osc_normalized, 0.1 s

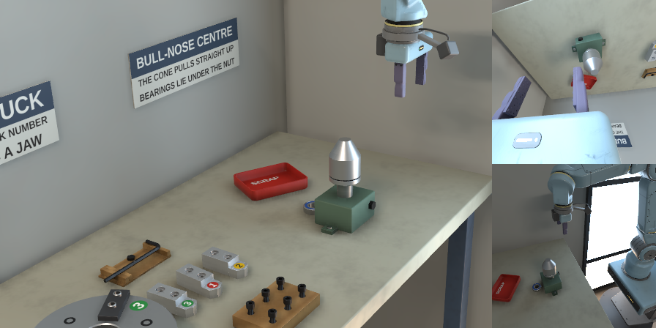R 471 -61 261, 0 0 -100, 0 100 0, 72. Camera -92 1119 680, 56 -73 -39, -80 -59 -5

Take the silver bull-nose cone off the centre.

[0.000, 0.000, 0.000, 0.000, 0.000, 0.000, -1.00]
